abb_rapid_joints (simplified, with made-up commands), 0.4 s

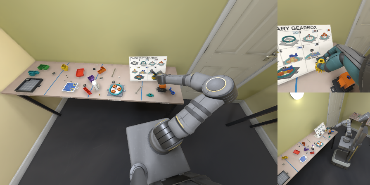R joints 76 47 67 123 45 -35 -22, 548 -124 133, 55 33 -76, 52 -85 1, 5, tips 13 27 104, 14 51 105, 5 38 53. Torso joints 473. Base. Camera 9 142 716, 55 -13 -82, -23 -97 0
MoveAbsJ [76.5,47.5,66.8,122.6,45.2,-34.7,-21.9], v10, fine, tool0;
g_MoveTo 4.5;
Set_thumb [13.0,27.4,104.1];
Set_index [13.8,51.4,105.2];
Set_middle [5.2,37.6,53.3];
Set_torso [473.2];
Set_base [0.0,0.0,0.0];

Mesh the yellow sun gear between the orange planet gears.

MoveAbsJ [63.4,47.5,69.9,123.7,49.2,-40.2,-21.9], v300, fine, tool0;
g_MoveTo 0.0;
Set_thumb [14.5,43.7,98.0];
Set_index [15.6,35.7,98.9];
Set_middle [5.2,37.6,53.2];
Set_base [-0.1,0.0,0.0];
